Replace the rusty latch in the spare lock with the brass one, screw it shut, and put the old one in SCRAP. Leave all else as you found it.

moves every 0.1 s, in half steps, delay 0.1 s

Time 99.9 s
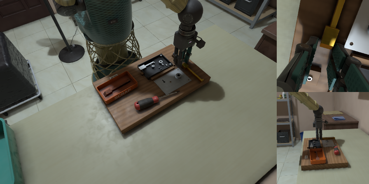C555 R540647397500600500414500448027e446524435

hold
hold
hold
R500496500
R500490500
R500478500
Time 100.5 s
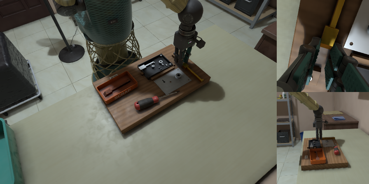C555 R540647397500600501414500448019e446524435

R500464500
R489456497500490500500
R471456491500474500500
R449464482500456500500
R428476474501442501500e414496446
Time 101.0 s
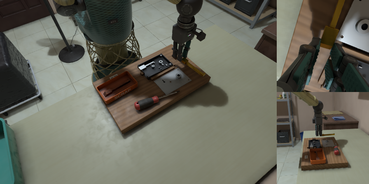C555 R536637395500600501422500437019e440520434

R418488469503432500500
R417494465503428500500
R421494463503428500500
R423496462504428502500
R423500459504428502500e408536434
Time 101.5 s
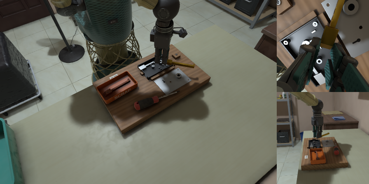C555 R514634386499600503478503402019e414522418

R427502458506430500500
R435506461508434500500
R446510468511442501500
R460514471514454504500
R471516477515466505500
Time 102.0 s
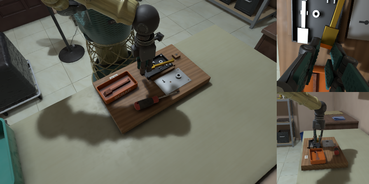C555 R496636376495599510538512408019e392533402

R484518485512478505500
R493516493510490505500
R497510497508496503500
hold
R500500500
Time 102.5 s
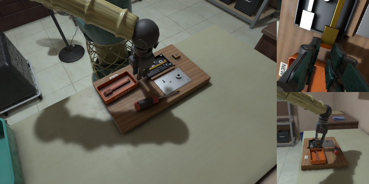C555 R492640373488597520551523417019e391541395

hold
hold
hold
R501504501501502499500
R501508501502502496500
R501508501
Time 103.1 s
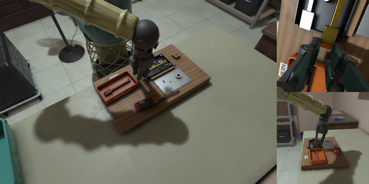C555 R492640373489597520550523417019e391542395

R499506501e497508494
R501506501e500508494
R503504497499500499500e500504497
R501502499492500494500e491492505
R498502504482500489500
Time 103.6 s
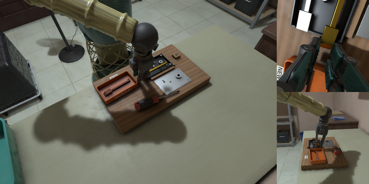C555 R493643373490598520550522416019e391543394

R495502507475502485500
R497502508475502485500
R497500506485500489500
hold
hold
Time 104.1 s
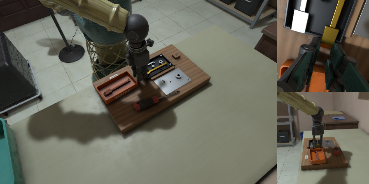C555 R492644374501600501551500414019e385536400

hold
R501498501500498500500
R501498501500496500500
R500500500500496500500
R499502501
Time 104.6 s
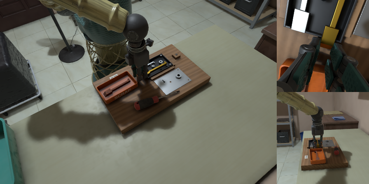C555 R492644374501600501552500415019e385536399

R499504501
R500506503
R501508501499500501500e504506496
R500508503
R500506503
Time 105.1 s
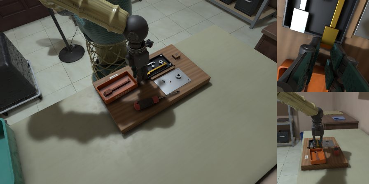C555 R492645374501600500552500415019e385536399

R500504503
R499504501501498501500
hold
hold
R499502501499500501516
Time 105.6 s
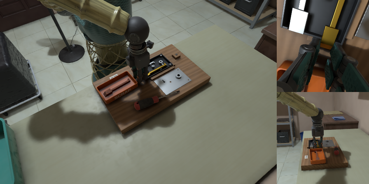C555 R492646374500600501553500415019e386537398

hold
hold
hold
R500500500
R500494500
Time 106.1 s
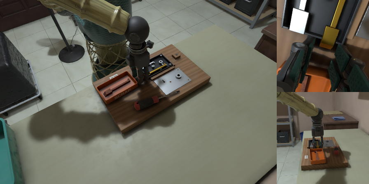C555 R492646374500600500553500415035e386537399

R500484500
R501472501
R501466501
R500464500
R500468500
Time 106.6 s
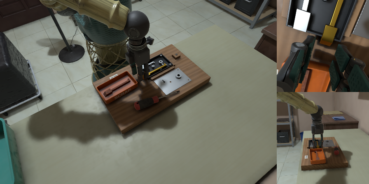C555 R492641374500600500553500415035e385535401

R500478500
R500490500
hold
hold
R506500500500506500506
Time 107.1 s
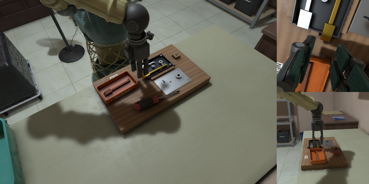C555 R492636374500600500553500415035e384533402

R513500502500514500500
R524500503500524500500e525496504
R534502502500534500500
R547502501500548500500
R556502503500560500500
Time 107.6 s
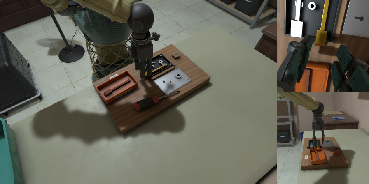C555 R497636374500600500537500407041e390532403

R562502503500566500500
R564502502500568500500e579484528
R566502502500570497500
R566504502500570497500
R564502502500568500500
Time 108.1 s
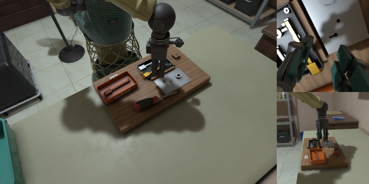C555 R514637374500600500475500403041e412527411

R562502503500566500500
R555502504500558500500e566500532
R545502502499550499500e555504525
R537502502499540499500
R528502501500530500500
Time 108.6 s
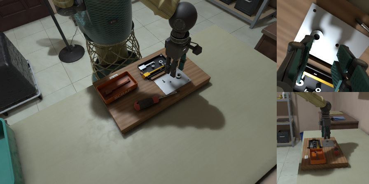C555 R529638375500600500425500433041e432526420

R520500501500520500500
R513500499499512499500
R504500502500506500500
hold
hold
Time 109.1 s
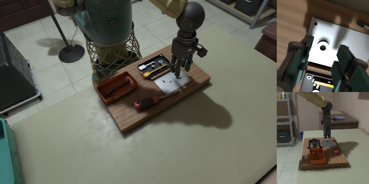C555 R534638375500600500415500448041e438527424

hold
hold
R500510500
R500522500
R500530500
R499534499
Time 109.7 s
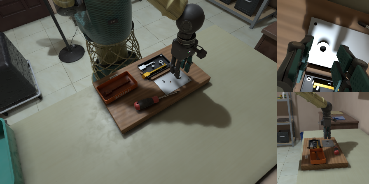C555 R534640375500600500415500448041e439528423

R499530499500500497500
R500522500
R500514500
R501508501
R501504501
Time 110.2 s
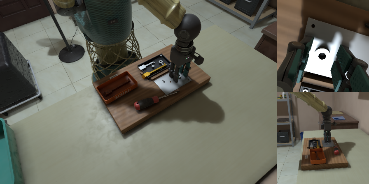C555 R534647375501600500415501448041e440530421

hold
R500500500
hold
R500500500500500500460
R500500500500500500460
R500500500500500500460
hold
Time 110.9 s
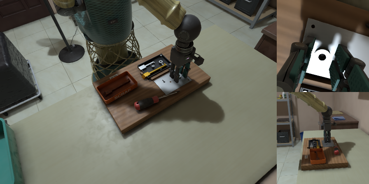C555 R534648375501600500415500448026e440530421

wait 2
R500498500
R500496500
R500492500
R500488500
R501484501
R501474501
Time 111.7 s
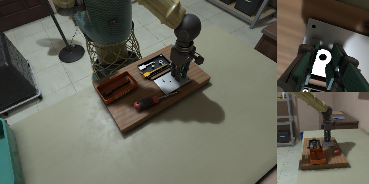C555 R534647375501600500415501448021e440530421

R499460501e487486506
R490450509499500501500e478478512
R479450522e473470521
R465468542
R452484557
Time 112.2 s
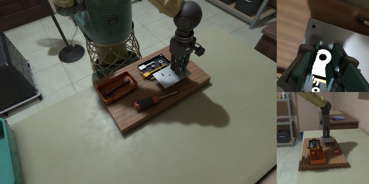C555 R532637377500600500415500448021e435524425

R450498558501502501500
R455506552
R465514539
R474514528
R485514516
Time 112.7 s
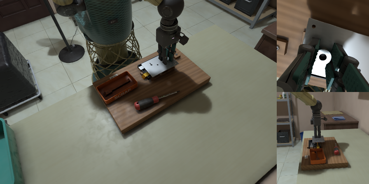C555 R520636391500600500414500449021e427515433

R494512508
hold
hold
hold
hold
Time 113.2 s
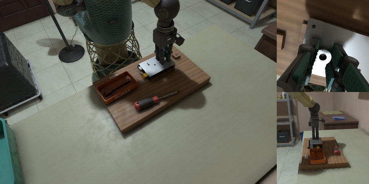C555 R518639393500600500414500449021e426515434

R499500501
R497502506
R495504510
R492506512499498501500
R492510512
R494512508
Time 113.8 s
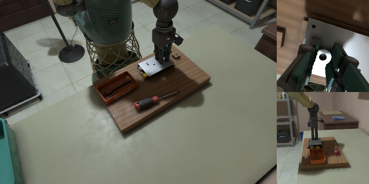C555 R517640395500600500414500448021e426514435

R498512504
R499510501
R500508500e498504491
R500504500e498504491
Re501502499
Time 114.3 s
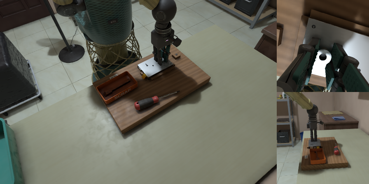C555 R516643396500600500415500448021e426515434

hold
hold
hold
R500506500500500500517
hold
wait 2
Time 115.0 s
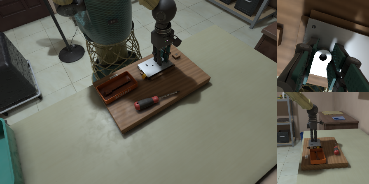C555 R516643396500600500415500448035e426515434

R500500500
R500492500
R501480501
R507464505
R526466511
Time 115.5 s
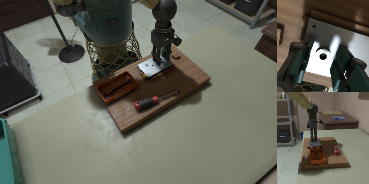C555 R516641396500600500415500448038e426514434

R553480520
R568492525
R569498526
R557500521
R544502516
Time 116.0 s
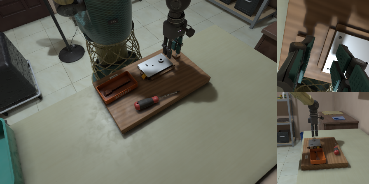C555 R530636401499600500415499448038e435515438

R531500513
R519500509
R510500505
hold
R500500500500502500500
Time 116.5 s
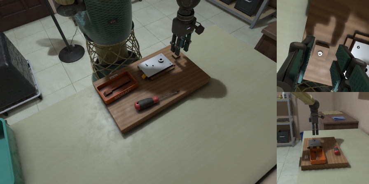C555 R538636404500600500415499448038e441517440

hold
hold
R500506500500500500486e496504490
R500514500e499506487
R500524500e506508492
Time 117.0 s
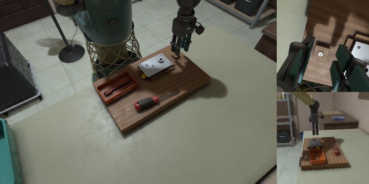C555 R538637404500600500414499449038e441518439

R501528501e510508493
R501528501e510508493
R500524500e507506496
R500518500e506506497
R501514499e504504499
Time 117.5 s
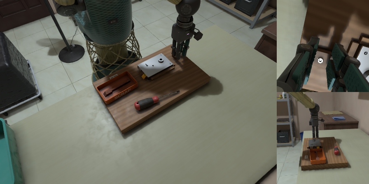C555 R538644405499600500414499449024e443520437

R500510500e503502497
R500508500e501502499
Re501502499
hold
hold
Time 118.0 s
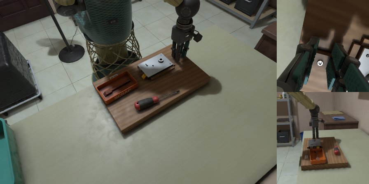C555 R538645404499600500414499449024e444521437

R500508500499500499490
R500508500499500499490
R500508500500498500490
R501508501500498500484
hold
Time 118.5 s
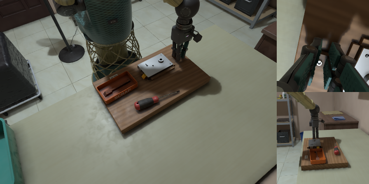C555 R538645404499600500415499448014e444521436

hold
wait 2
R503504500
R503500500
R501488501
R501474501
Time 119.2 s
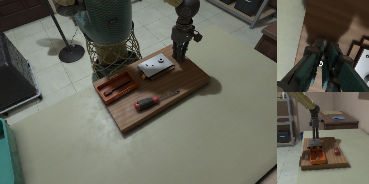C555 R538645404500600500415500448009e444521437

R497458500
R494450497
R478454488
R453470472
R433486458
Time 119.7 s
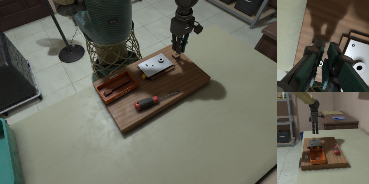C555 R535634402500600499415500448009e438517439

R423496451
R425502452
R431504457e447494478
R444504465
R455504474
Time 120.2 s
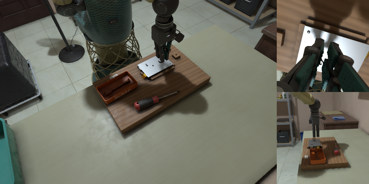C555 R515634390500600500415500448009e422514433

R470502481
R481502488
R489502494
hold
hold
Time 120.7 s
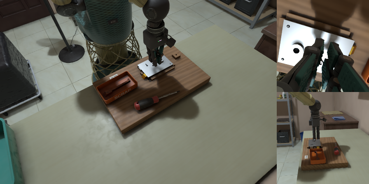C555 R508634386500600500415500448009e417513431

hold
hold
R500504500
R500508500
R501514501
R501518501
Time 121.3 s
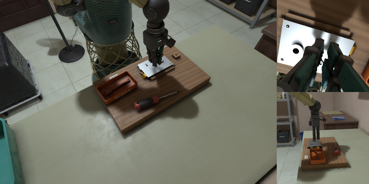C555 R508635386500600500415500448009e417513431

R503518500
R503518500
R500516500
R500512500
R500506500
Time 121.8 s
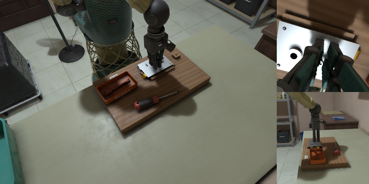C555 R509640386500600500415500448009e420515430

R500504500500502500500
hold
R501502499
R500502500
R500502503
